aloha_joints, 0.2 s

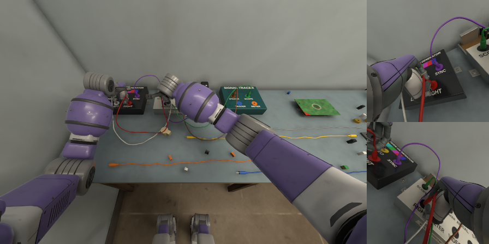R joints 75 2 -61 70 16 -69 46, 603 84 859, 5 1 -100, 98 21 5, 5, tips 17 33 107, 18 62 108, 6 44 69, -10 41 64. L joints 51 21 -7 89 12 -76 19, 606 293 872, 5 1 -100, -97 -22 -5, 0, tips 17 -36 106, 19 -54 108, 6 -44 66, -10 -42 58. Torso joints 451. Base. Head 0 55. Camera 150 0 1326, 57 0 -82, 0 -100 0
[0.886, 0.374, -0.124, 1.555, 0.203, -1.318, 0.324, 0.00, 0.017, -0.036, 0.106, 0.019, -0.054, 0.108, 0.006, -0.044, 0.066, -0.010, -0.042, 0.058, 1.308, 0.031, -1.060, 1.224, 0.280, -1.197, 0.808, 0.05, 0.017, 0.033, 0.107, 0.018, 0.062, 0.108, 0.006, 0.044, 0.069, -0.010, 0.041, 0.064, 0.451, 0.000, 0.000, 0.000, 0.001, 0.960]

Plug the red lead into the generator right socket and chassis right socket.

[0.886, 0.375, -0.124, 1.554, 0.202, -1.318, 0.323, 0.00, 0.020, -0.056, 0.093, 0.023, -0.035, 0.094, 0.006, -0.045, 0.065, -0.010, -0.042, 0.059, 1.308, 0.029, -1.061, 1.222, 0.280, -1.197, 0.808, 0.13, 0.018, 0.029, 0.107, 0.017, 0.068, 0.108, 0.006, 0.044, 0.073, -0.010, 0.040, 0.067, 0.451, 0.000, 0.000, 0.000, 0.002, 0.959]
